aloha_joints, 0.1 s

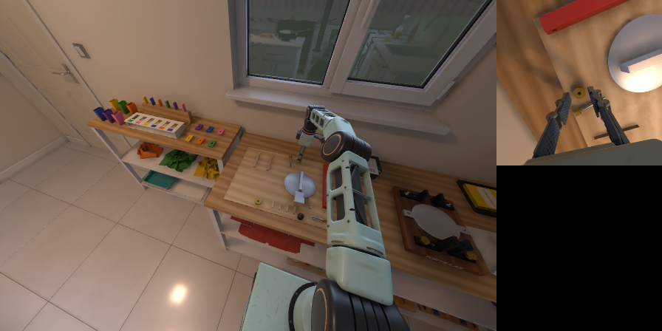R joints -2 77 23 35 -24 71 -71, 718 104 51, 0 0 -100, -100 5 0, 42. Torso joints 396. Base. Camera -6 161 730, 62 22 -75, 33 -94 0
[-0.029, 1.351, 0.409, 0.611, -0.420, 1.231, -1.243, 0.31, 0.396, 0.000, 0.000, 0.000]

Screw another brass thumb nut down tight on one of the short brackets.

[-0.038, 1.376, 0.400, 0.595, -0.424, 1.218, -1.236, 0.31, 0.396, 0.000, 0.000, 0.000]
